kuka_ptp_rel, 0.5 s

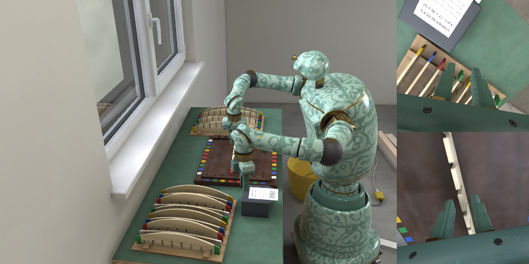R joints 118 12 -96 88 -112 105 -37, 534 -6 115, -1 0 -100, 98 -19 -1, 25. L joints 137 67 -112 91 141 -118 74, 535 438 165, -1 1 -100, -20 98 1, 25. Torso joints 164. Base. Camera 654 1621 1001, 3 -89 -45, -100 0 -6

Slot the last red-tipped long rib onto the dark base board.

R: PTP_REL {A1 6.57, A2 11.79, A3 0.57, A4 6.98, A5 2.68, A6 4.98, A7 -1.11}
L: PTP_REL {A1 -0.03, A2 -0.02, A3 0.01, A4 -0.06, A5 -0.01, A6 0.02, A7 -0.06}
